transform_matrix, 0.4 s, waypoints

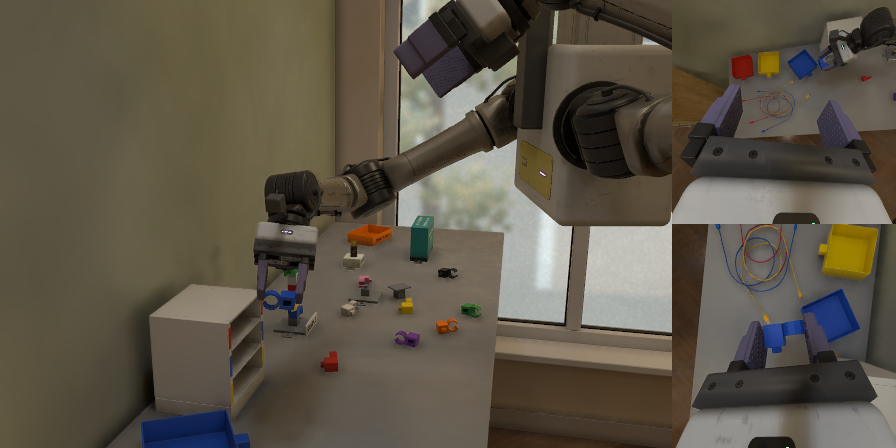R 513 195 272, 7 70 -71, 99 0 10, 47. L 325 388 607, 76 -16 -63, -40 -88 -26, 94. Base. Camera 419 1217 643, 1 -97 -25, -100 -1 0
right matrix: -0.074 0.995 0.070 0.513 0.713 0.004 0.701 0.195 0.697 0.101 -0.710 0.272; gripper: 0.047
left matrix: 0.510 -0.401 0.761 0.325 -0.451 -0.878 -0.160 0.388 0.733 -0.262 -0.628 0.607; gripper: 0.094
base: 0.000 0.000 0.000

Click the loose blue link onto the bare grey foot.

right matrix: 0.114 0.898 0.424 0.507 0.824 -0.324 0.464 0.051 0.555 0.297 -0.777 0.303; gripper: 0.039
